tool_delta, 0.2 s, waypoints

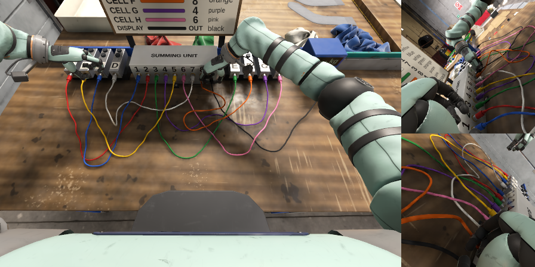R 39 475 447, 0 100 0, -100 0 1, 2, tips 15 29 89, 16 50 90, 5 36 61. L -317 384 396, 29 95 9, -91 30 -28, 14, tips 14 -21 90, 14 -58 92, 5 -36 62. Base. Head 0 57. Camera 526, 0 89 45, 100 0 0

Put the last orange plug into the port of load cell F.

R500500509500499500504t500497502i499503502m500500501 L500500500t500500500i500500500m500500500 B500500500
